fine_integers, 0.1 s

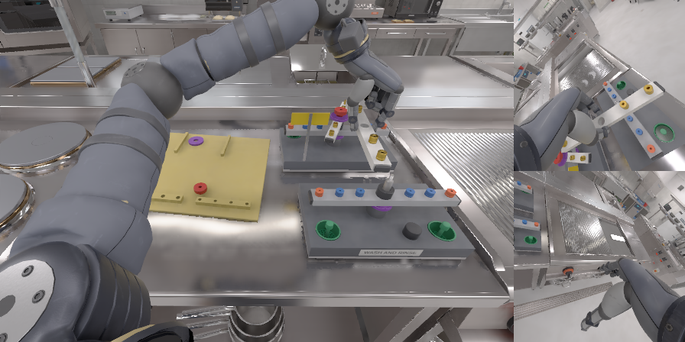R 458 -328 350, 0 0 -100, 100 0 0, 96, tips 15 -12 123, 21 106 124, 4 106 125, -13 107 122, -28 104 102. L 577 182 260, 0 0 -100, -59 81 0, 13, tips 15 -26 124, 15 -61 126, 6 -45 62, -10 -43 55, -22 -42 50. Base. Head 41 39. Camera 114 57 499, 58 51 -64, 66 -75 0
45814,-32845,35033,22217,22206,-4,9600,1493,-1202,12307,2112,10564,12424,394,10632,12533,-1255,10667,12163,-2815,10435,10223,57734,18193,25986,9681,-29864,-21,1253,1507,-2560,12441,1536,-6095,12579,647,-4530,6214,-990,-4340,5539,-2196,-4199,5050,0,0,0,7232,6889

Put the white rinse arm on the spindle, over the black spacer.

45791,-32852,35036,22220,22215,6,9600,1492,-1200,12307,2113,10562,12425,393,10631,12533,-1256,10666,12164,-2815,10434,10224,59158,14062,25003,7378,-30519,-30,0,1670,-4358,11997,1827,-4321,11924,639,-4482,6235,-1005,-4282,5559,-2143,-4157,5095,-2,0,0,7228,6889
